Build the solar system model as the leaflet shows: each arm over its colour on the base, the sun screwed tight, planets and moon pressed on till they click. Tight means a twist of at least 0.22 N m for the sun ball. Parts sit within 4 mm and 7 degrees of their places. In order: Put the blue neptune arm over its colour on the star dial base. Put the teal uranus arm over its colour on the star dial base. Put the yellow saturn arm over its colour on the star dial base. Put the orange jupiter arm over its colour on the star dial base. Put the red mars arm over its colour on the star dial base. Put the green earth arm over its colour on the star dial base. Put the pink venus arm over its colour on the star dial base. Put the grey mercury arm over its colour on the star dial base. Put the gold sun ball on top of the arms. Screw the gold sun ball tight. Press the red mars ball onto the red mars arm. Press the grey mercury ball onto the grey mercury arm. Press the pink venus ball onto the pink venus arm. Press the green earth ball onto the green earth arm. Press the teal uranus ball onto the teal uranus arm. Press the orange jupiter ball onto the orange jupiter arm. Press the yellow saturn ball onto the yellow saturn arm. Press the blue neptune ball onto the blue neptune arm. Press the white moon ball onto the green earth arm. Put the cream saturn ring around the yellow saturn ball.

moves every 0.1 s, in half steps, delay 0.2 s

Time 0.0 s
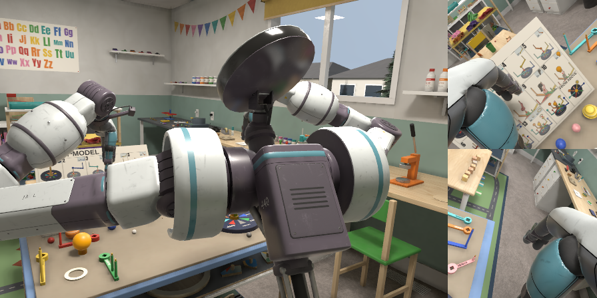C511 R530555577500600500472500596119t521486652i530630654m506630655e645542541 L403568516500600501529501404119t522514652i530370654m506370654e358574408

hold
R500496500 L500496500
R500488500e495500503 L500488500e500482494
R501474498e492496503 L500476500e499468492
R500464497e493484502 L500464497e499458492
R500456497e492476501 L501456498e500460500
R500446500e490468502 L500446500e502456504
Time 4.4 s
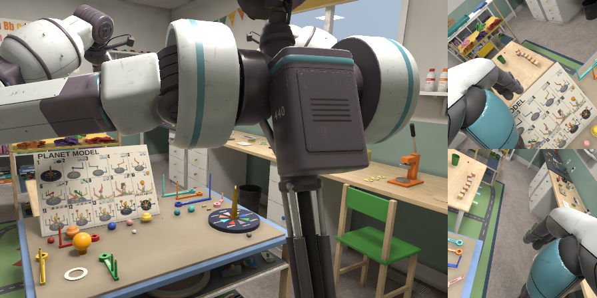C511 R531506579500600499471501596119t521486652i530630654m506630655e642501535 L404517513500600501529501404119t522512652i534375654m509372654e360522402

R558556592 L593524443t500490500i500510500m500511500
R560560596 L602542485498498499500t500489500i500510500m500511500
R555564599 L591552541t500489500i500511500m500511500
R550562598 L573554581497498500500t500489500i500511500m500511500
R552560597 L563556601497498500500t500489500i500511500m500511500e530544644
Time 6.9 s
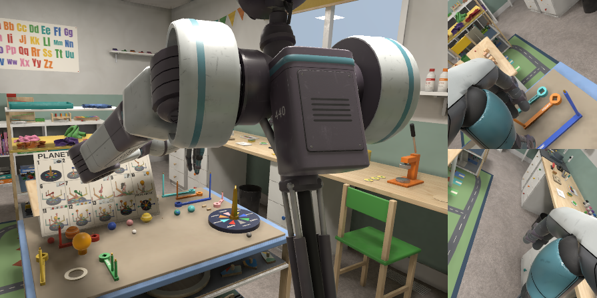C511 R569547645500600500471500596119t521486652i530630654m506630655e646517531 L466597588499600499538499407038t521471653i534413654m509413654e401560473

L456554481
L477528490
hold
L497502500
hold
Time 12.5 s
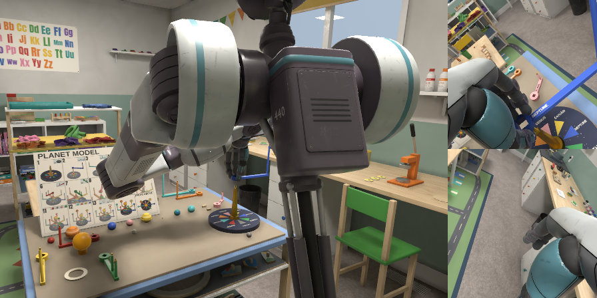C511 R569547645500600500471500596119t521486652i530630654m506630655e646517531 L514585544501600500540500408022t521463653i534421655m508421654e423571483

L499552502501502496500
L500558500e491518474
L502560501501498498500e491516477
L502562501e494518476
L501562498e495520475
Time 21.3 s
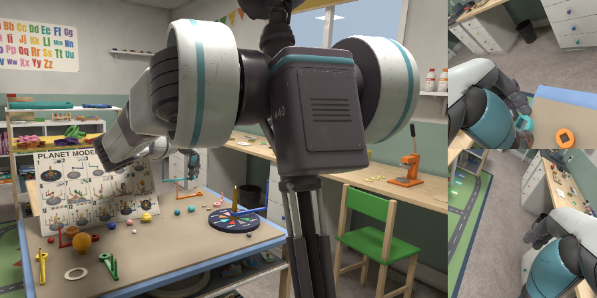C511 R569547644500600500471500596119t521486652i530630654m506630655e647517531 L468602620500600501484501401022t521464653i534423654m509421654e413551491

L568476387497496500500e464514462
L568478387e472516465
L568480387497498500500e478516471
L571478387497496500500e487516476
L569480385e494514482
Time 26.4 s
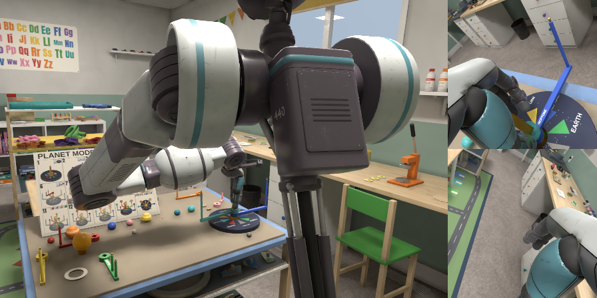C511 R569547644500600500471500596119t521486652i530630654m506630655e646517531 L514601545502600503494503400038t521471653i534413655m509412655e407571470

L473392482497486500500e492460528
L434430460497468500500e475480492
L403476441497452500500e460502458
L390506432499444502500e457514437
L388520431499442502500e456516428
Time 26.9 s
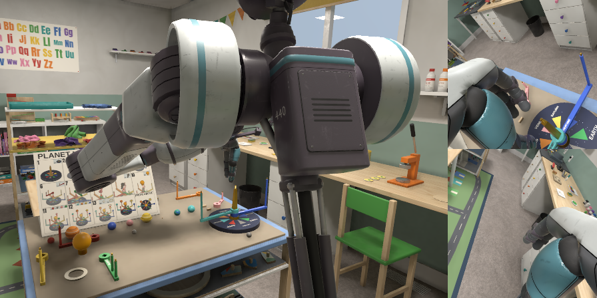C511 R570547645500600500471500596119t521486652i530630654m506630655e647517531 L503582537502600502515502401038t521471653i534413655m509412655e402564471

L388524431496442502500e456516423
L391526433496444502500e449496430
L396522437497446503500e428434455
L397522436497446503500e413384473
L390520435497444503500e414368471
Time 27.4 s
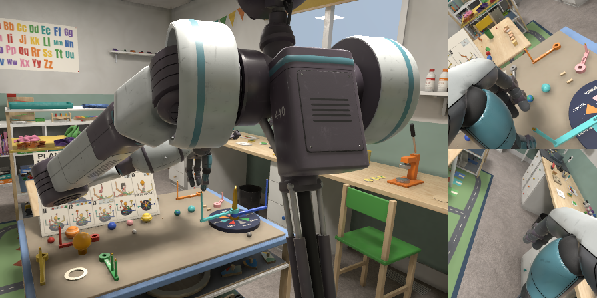C511 R569547644500600500471500596119t521486652i530630654m506630655e647517531 L472588518502600503564501423038t521471653i534413655m509412655e387561453

L387524432496442502500e426384458
L385524431496442502500e439404442
L387522429496442502500e446424430
L387524429496442502500e454444419
L387524429497442500500e463462405
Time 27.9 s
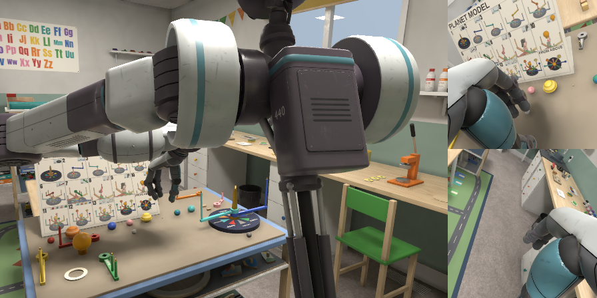C511 R569547645500600500471500596119t521486652i530630654m506630655e647516531 L446594502501600502591500459038t521471653i534413655m509412655e369534439

L385524431497442500500e469468397
L387524429497442500500e476468395
L387524429496440502500e481466399
L387524429497442503500e485462403
L388524431499442502500
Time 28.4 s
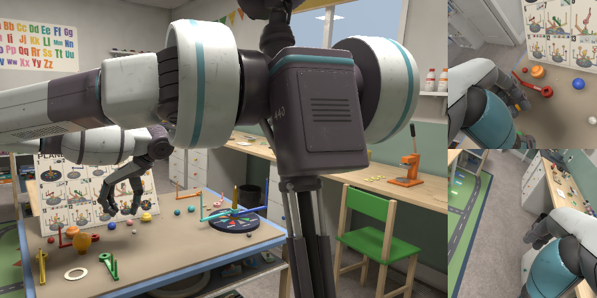C511 R569546644500600500471500596119t521486652i530630654m506630655e647516531 L414600482501600501599499516038t521471653i534413655m509412655e361524413

L387524435499444502500
L383526443499448502500
L381530454499454502500
L383534471499462502500
L394534488499474502500
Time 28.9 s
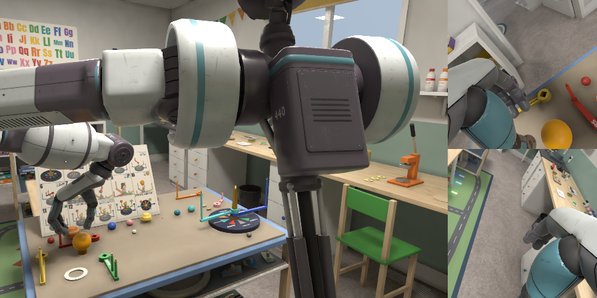C511 R569546644500600500471500596119t521486652i530630654m506630655e647517531 L386607468500600500583499556038t521471653i534413655m509412655e360514390

L419528502500486500500
L448518508
L478508507
hold
hold
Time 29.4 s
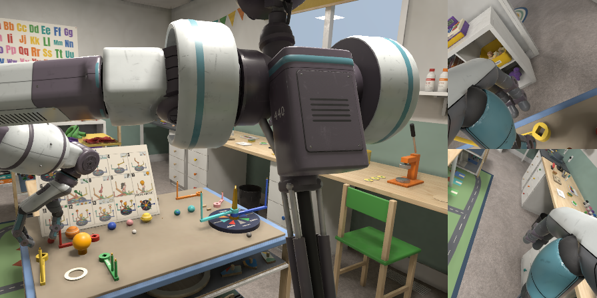C511 R569547644500600500471500596119t521486652i530630654m506630655e647517531 L368613467501600500575499566038t521471653i534413655m509412655e360512387

L500500500499500502500
hold
L500502500
hold
hold
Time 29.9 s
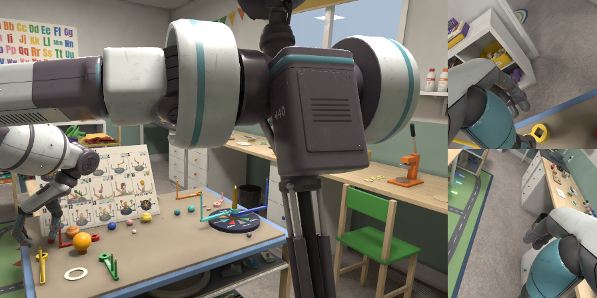C511 R569547644500600500471500596119t521486652i530630654m506630655e647517531 L368613467500600500575500566038t521471653i534413655m509412655e360513387

L499512502
L497530503
L499548504
L498558506e499518523
L499554504e499514520
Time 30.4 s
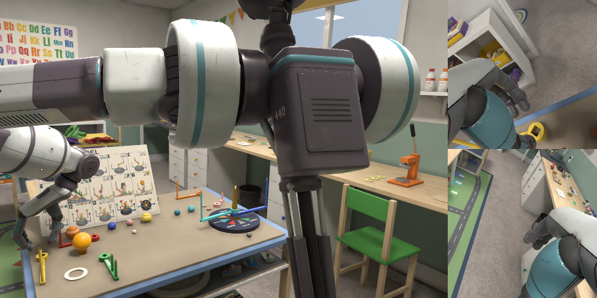C511 R569547644500600500471500596119t521486652i530630654m506630655e647517531 L368620468500600499575500566038t521471653i534413655m509412655e360515389

L497538503
L500520500
L501508498
Lt500498500i499502500m500503500
Lt500496500i499505500m500505500
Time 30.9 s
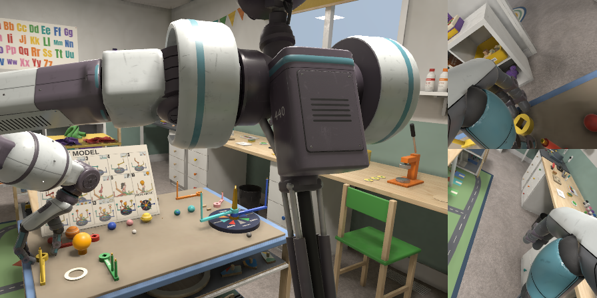C511 R570547644500600500471500596119t521486652i530630654m506630655e647517531 L367627468500600500575500566038t522471653i534413655m509412655e360518393

Lm500505500
Lt500495500i500506500m500505500
Lt500495500i500506500m500505500
Lt500495500i500506500m500505500
Lt500494500i500507500m500506500
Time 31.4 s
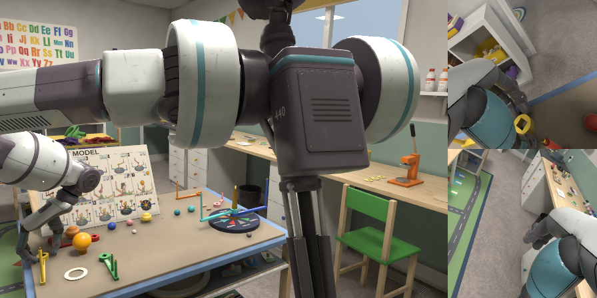C511 R570547644500600500471500596119t521486652i530630654m506630655e647517531 L368627469500600500575500566030t522469654i534418655m509420655e360518393

Lt500497500i500508500m500506500
Lt500498499i500508499m500500499
Li500508499
Li499508499m500499499
Lt500495499i499503499m500502499
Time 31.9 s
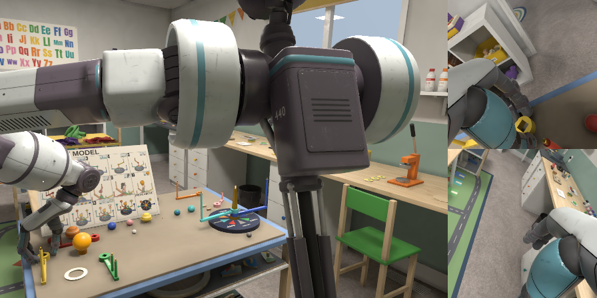C511 R569547644500600500471500596119t521486652i530630654m506630655e646517531 L367627468500600500575500566025t522469654i534424655m509422655e360518393

Lt501484497i498508497m500507498
Lt502473493i497512495m499512496
Lt503469490i497517493m499514494
Li497516494
Li497517494m499514494
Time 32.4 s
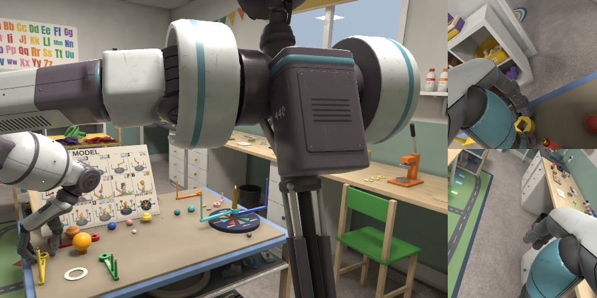C511 R569547644500600500471500596119t521486652i530630654m506630655e647517531 L367627468500600500575500566021t521466653i534426655m509424654e360518393

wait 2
L501482498
L503454500500502500500
L512418510500514500500
L532400527501530498500
L561414549500554500500
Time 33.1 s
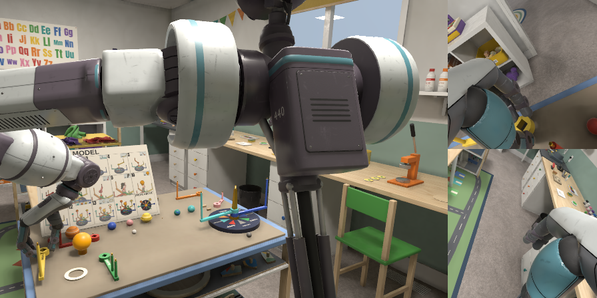C511 R569546644500600500471500596119t521486652i530630654m506630655e646517531 L369615470499600500580500560021t521466653i533425655m508424654e360515390

L588444570498576499500
L603468586498590499500
L605478590500594500500e498512543
L606482588501596498500
L609478588501596498500
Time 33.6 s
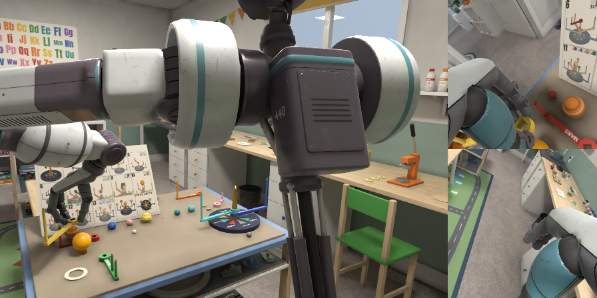C511 R569547645500600500471500596119t521486652i530630654m506630655e646517531 L390603487499600499600501501021t521466653i533426655m508424654e360516395

L610480586501596498500
L609480588503594497500
L610480584503594497500
L614480579503594497500e501502543
L619478570503594497500e502498549
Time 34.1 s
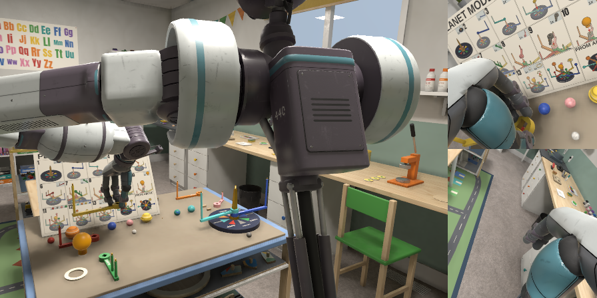C511 R569547644500600500471500596119t521486652i530630654m506630655e646516531 L421597512498600499560500420021t521466653i533426655m508424654e360520407

L624478564501592496500e503502555
L629480555501590496500e508506565
L631482546501588496500e512502576
L632482542501586496500e517498588
L632480542501586496500e524496602
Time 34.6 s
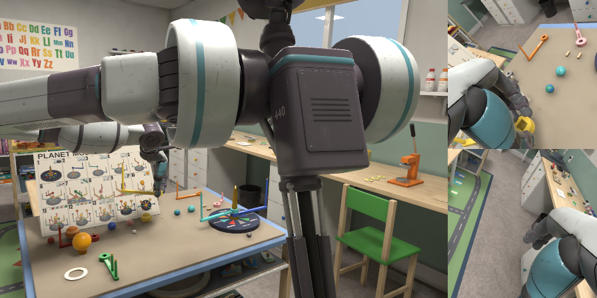C511 R569546644500600500471500596119t521486652i530630654m506630655e646516531 L454592526498600499484499401021t521466653i533426655m508424654e362520425

L634480541501586496500e532492614
L637480540501586496500e543488626
L637480540498586496500e556484635
L634478541498586496500e571486639
L631478541500582497500e583494637
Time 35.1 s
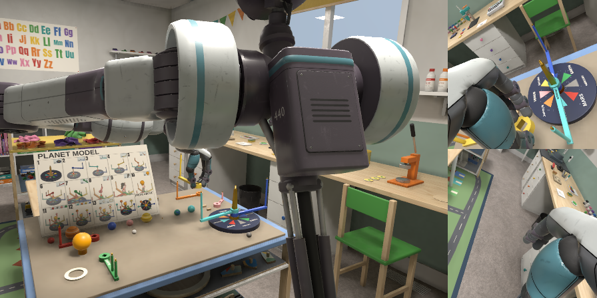C511 R569547644500600500471500596119t521486652i530630654m506630655e646517531 L485588535499600500424499435021t521466653i533426655m508424654e372518456

L625484536500578497500e591506628
L600486528500562497500e580510600
L568490519500542497500e559510566
L532494509500520497500
L509496502
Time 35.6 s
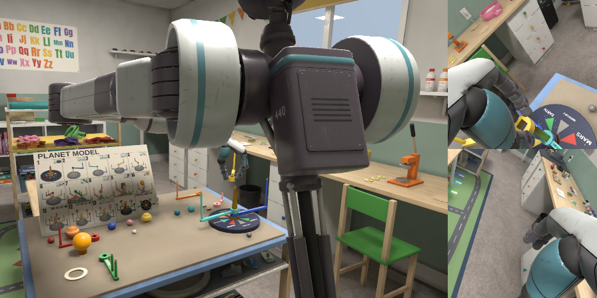C511 R570547645500600500471500596119t521486652i530630654m506630655e646517531 L513584544500600500401500489021t521466653i533425655m508424654e392518484

L498500499
L500500500500500500500
hold
L500504500
L497516500501500498500
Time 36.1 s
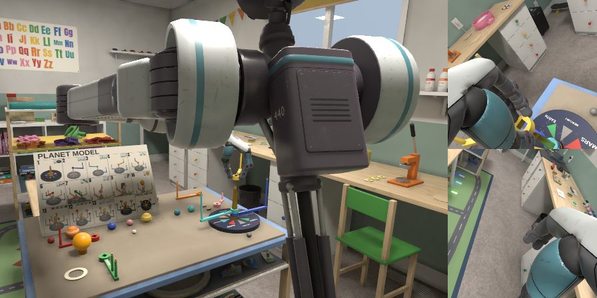C511 R569547644500600500471500596119t521486652i530630654m506630655e646517531 L514584544500600500400500492021t521466653i533425655m508424654e393519486

L497530500503502497500
L497542500501502496500
L499550502
L500558503501500498500e505526497
L502560501e506524500
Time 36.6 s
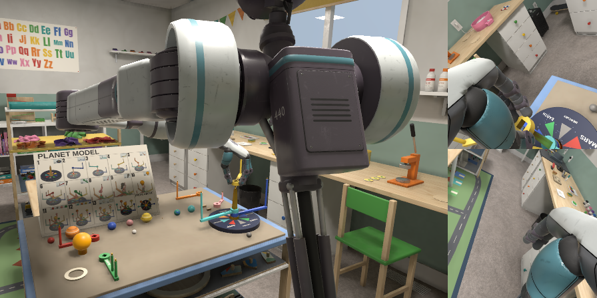C511 R569547644500600500471500596119t521486652i530630654m506630655e647517531 L514592544502600501400503493021t521466653i533425655m508424654e393525484

L502560501e507528498
L500562500e508532497
L499558502e508528497
L500554500
L502542501
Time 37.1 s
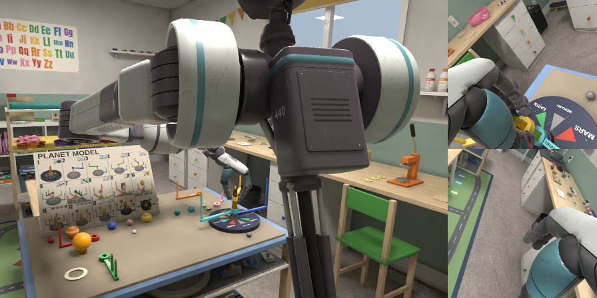C511 R569546644500600500471500596119t521486652i530630654m506630655e647516531 L514608545503600501400503493021t521466653i533426655m508424654e395532484

L502526501
L502514501
hold
hold
Lt502477494i498512496m500511496
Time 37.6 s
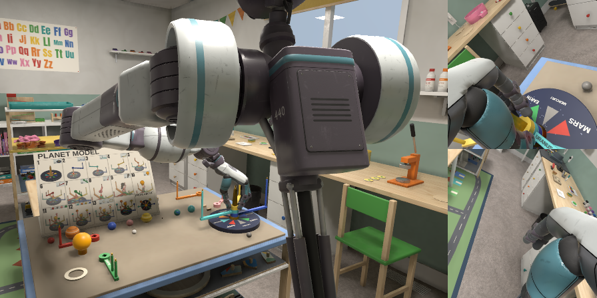C511 R569547644500600500471500596119t521486652i530630654m506630655e646516531 L514614544503600501400503493022t521468653i533426655m509424654e396535483

Lt501492499i499504499m500504499
Lt500501500i500499500m500499500
hold
Li500499500m500499500
Lt500500499i500499500m500499500
Lt500502500i500497500m500497500
Lt500505500i500491499m500492500
Lt500507500i500487499m500491500
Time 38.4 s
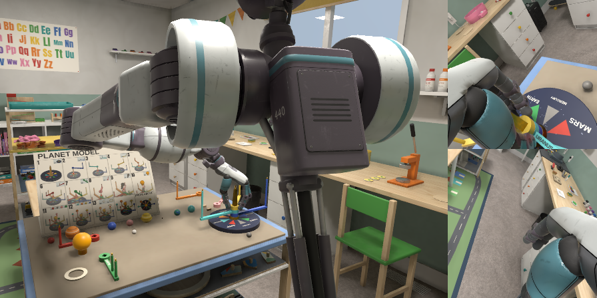C511 R569547644500600500471500596119t521486652i530630654m506630655e646517531 L514614545503600501400503493027t521470653i534423655m509422654e396535483

Lt500504500i500491499
Lt500499500i500496500
hold
L500496500t500497500i500501500
L500474500t500498500i500501500
L500446500e492468503
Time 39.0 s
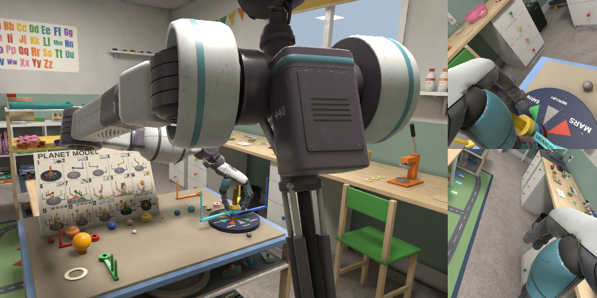C511 R569547644500600500471500596119t521486652i530630654m506630655e646516531 L514614545503600501400503493040t522473653i534412654m509413654e396535483

L500408500e486448507
L496386505500498500500e485440505
L485404527499484502500e486448501
L469440558497466500500e487460497
L452490588497450500500e491482495
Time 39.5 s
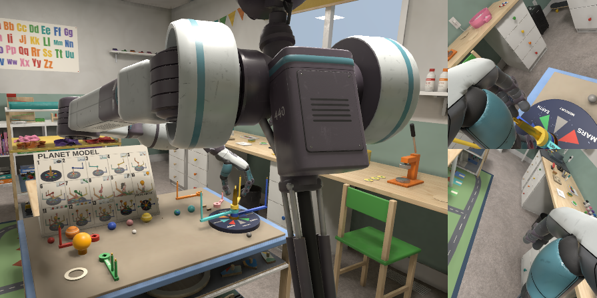C511 R569547644500600500471500596119t521486652i530630654m506630655e646516531 L513594546503600502400503492038t522471653i534413654m509413654e393523484

L441526610497438500500e495498496
L437544617499434502500e503506503
L438546618500432500500e509510508
L438546618502432501500e517514514
L437546617503430503500e524518518
